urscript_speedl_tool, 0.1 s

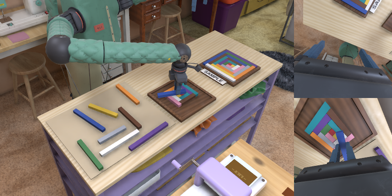R 147 898 1045, -1 100 0, 19 0 -98, 19. L 295 693 1533, 0 100 0, -64 0 -77, 110. Camera 983, 0 67 74, 100 0 0

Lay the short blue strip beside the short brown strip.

speedl(in_tool([0.144, 0.040, 0.003, -0.04, 0.04, -0.98]), a=5) # right
rq_move(215) # right
speedl(in_tool([0.000, -0.001, 0.000, 0.00, 0.00, 0.00]), a=5) # left
rq_move(0) # left
